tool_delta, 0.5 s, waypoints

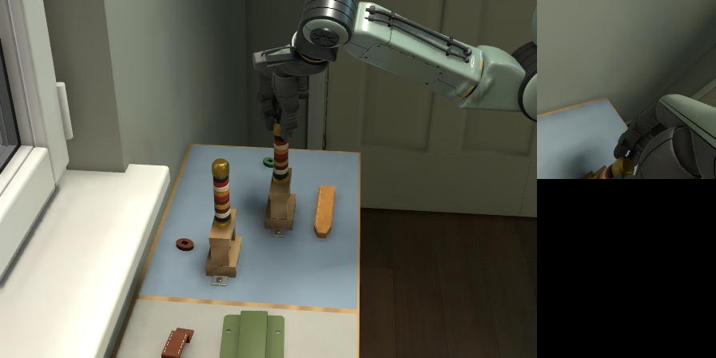R 19 627 1137, -1 100 0, -35 0 94, 19, tips 18 36 148, 31 73 150, 9 75 150, -14 52 67. Camera 813, 0 54 84, 100 0 0

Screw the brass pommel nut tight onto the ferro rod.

R499500500500499515505t501497500i500504500m500502499r500499500
